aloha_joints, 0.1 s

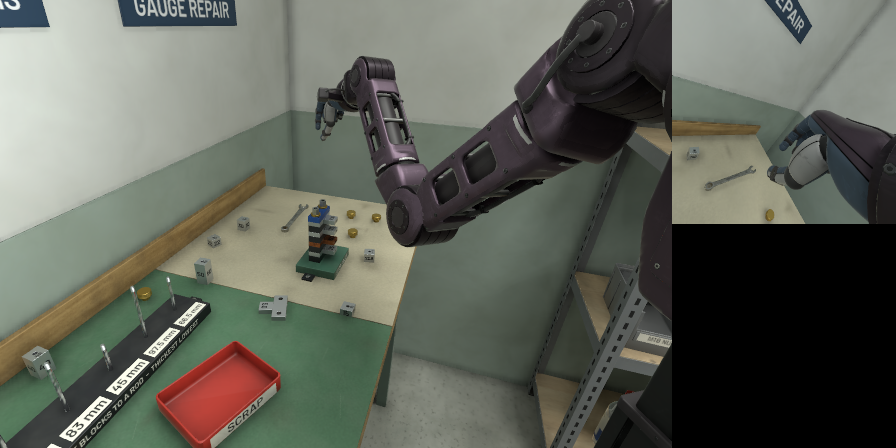R joints 14 34 76 100 1 -77 2, 218 -708 1133, 20 -33 -92, 12 -92 36, 14, tips 12 21 104, 13 58 105, 5 37 63, -8 34 55, -18 33 50. Torso joints 818. Base. Camera 380 101 1344, -21 -86 -47, -97 23 2
[0.246, 0.590, 1.329, 1.739, 0.010, -1.341, 0.039, 0.18, 0.012, 0.021, 0.104, 0.013, 0.058, 0.105, 0.005, 0.037, 0.063, -0.008, 0.034, 0.055, -0.018, 0.033, 0.050, 0.818, 0.000, 0.000, 0.000]

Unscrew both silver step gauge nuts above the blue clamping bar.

[0.469, 0.554, 1.401, 1.746, -0.172, -1.331, -0.111, 0.18, 0.012, 0.020, 0.104, 0.012, 0.058, 0.105, 0.005, 0.037, 0.063, -0.009, 0.034, 0.055, -0.017, 0.033, 0.050, 0.817, 0.000, 0.000, 0.000]
